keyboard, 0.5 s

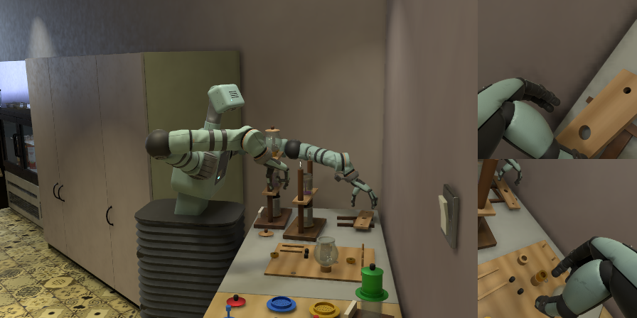R 122 430 1652, 0 99 13, 100 -1 9, 18, tips 13 18 104, 13 61 105, 5 37 62. L 502 617 2024, -1 100 0, -92 -1 39, 68, tips 12 1 104, 18 -80 105, 4 -80 105. Base. Camera 697, -1 20 98, 100 3 0

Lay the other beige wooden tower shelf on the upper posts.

R> a2 f2 s4 L> d4 f21 s3 q1 x1
